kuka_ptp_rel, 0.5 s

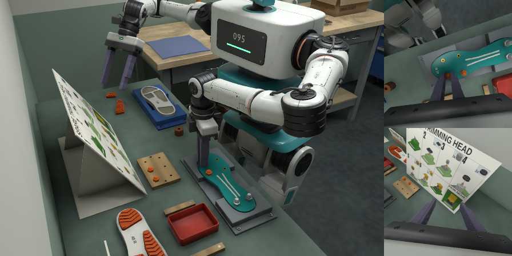R joints 46 87 -33 134 -98 69 28, 437 -301 193, 54 19 -82, 34 -94 0, 76. L joints 89 28 -99 118 -95 82 -111, 348 71 43, 0 0 -100, 37 93 0, 16. Torso joints 378. Base. Camera 873 688 702, -51 -65 -55, -78 62 -1

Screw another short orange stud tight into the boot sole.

L: PTP_REL {A1 -0.02, A2 0.02, A3 0.02, A4 0.02, A5 0.00, A6 0.01, A7 0.06}
L: GRIP(31.4)
